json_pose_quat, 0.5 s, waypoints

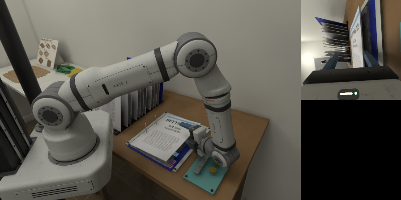R 476 126 58, -36 90 -24, 17 -19 -97, 78. Base. Camera 280 -510 609, 8 87 -49, 99 -14 -8
{"arm": {"position": [0.476, 0.126, 0.058], "rotation": [0.609, -0.766, -0.184, 0.092], "gripper": 0.078}, "base": [0.000, 0.000, 0.000]}

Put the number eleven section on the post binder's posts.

{"arm": {"position": [0.485, 0.123, 0.106], "rotation": [0.599, -0.761, -0.233, 0.090], "gripper": 0.038}}
